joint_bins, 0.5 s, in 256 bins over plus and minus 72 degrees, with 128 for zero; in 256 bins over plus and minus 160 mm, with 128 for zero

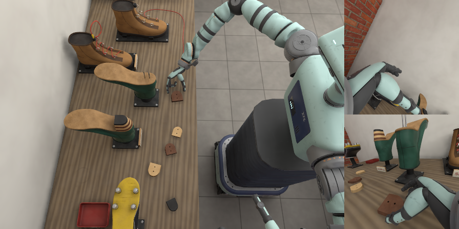R joints 78 71 -110 88 32 29 97, 529 -231 27, -13 77 -63, 99 16 -1, 45, tips 13 0 105, 13 78 105, 5 36 62. L joints -13 84 72 132 101 -66 135, 398 332 509, 63 -75 -18, -76 -65 2, 81, tips 13 10 103, 18 -89 104, 3 -89 105. Torso joints 211. Camera 542 336 1052, 0 -39 -92, -100 -1 0

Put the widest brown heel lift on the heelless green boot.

121 124 135 128 133 122 122 114 128 132 128 128 121 128 128 128 128 128 128 128 128 128 128 128 255 128 128 128 128 128 128 128 128 128 128
